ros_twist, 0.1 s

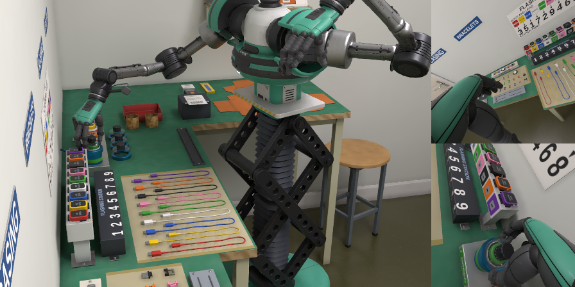R 570 -178 902, -1 -2 -100, 85 53 -2, 60, tips 15 9 124, 24 84 125, 6 84 126, -10 41 64, -22 39 58. L 236 475 1279, 0 0 -100, -100 0 0, 96, tips 15 12 123, 21 -106 124, 4 -106 125, -13 -107 122, -28 -104 102. Base. Camera 1032 1515 1634, -44 -81 -39, -88 48 0

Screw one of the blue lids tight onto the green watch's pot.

right_twist: {linear: {x: 0.000, y: 0.000, z: 0.000}, angular: {x: 0.01, y: -0.04, z: 1.86}}
right_gripper: {position: 0.059}
right_thumb: {thumb_x: 0.000, thumb_y: 0.000, thumb_z: 0.000}
right_index: {index_x: 0.000, index_y: 0.000, index_z: 0.000}
right_middle: {middle_x: 0.000, middle_y: 0.000, middle_z: 0.000}
right_ring: {ring_x: 0.000, ring_y: 0.000, ring_z: 0.000}
right_little: {little_x: 0.006, little_y: -0.005, little_z: 0.011}
left_twist: {linear: {x: 0.000, y: 0.000, z: 0.000}, angular: {x: 0.00, y: 0.00, z: 0.00}}
left_gripper: {position: 0.096}
left_thumb: {thumb_x: 0.000, thumb_y: 0.000, thumb_z: 0.000}
left_index: {index_x: 0.000, index_y: 0.000, index_z: 0.000}
left_middle: {middle_x: 0.000, middle_y: 0.000, middle_z: 0.000}
left_ring: {ring_x: 0.000, ring_y: 0.000, ring_z: 0.000}
left_little: {little_x: 0.000, little_y: 0.000, little_z: 0.000}
cmd_vel: {linear: {x: 0.000, y: 0.000}, angular: {z: 0.00}}
